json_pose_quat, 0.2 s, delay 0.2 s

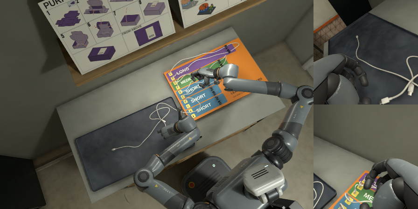R 590 -237 175, -2 50 -86, 100 3 -1, 13, tips 17 26 108, 26 67 109, 6 44 75, -13 40 67. L 504 60 71, 10 -6 -99, -29 -96 2, 9, tips 17 -28 107, 25 -64 109, 6 -44 75, -13 -40 66. Base. Camera 286 218 1508, 25 -14 -96, -63 -77 -5
{"right": {"position": [0.590, -0.237, 0.175], "rotation": [0.191, -0.673, -0.692, -0.179], "gripper": 0.013, "thumb": [0.017, 0.026, 0.108], "index": [0.026, 0.067, 0.109], "middle": [0.006, 0.044, 0.075], "ring": [-0.013, 0.040, 0.067]}, "left": {"position": [0.504, 0.060, 0.071], "rotation": [0.020, 0.988, -0.144, 0.055], "gripper": 0.009, "thumb": [0.017, -0.028, 0.107], "index": [0.025, -0.064, 0.109], "middle": [0.006, -0.044, 0.075], "ring": [-0.013, -0.040, 0.066]}, "base": [0.000, 0.000, 0.000]}

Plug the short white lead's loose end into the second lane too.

{"right": {"position": [0.590, -0.235, 0.176], "rotation": [0.190, -0.672, -0.693, -0.179], "thumb": [0.017, 0.027, 0.108], "ring": [-0.013, 0.040, 0.066]}, "left": {"position": [0.502, 0.063, 0.039], "rotation": [0.021, 0.988, -0.143, 0.056], "index": [0.026, -0.064, 0.109]}}
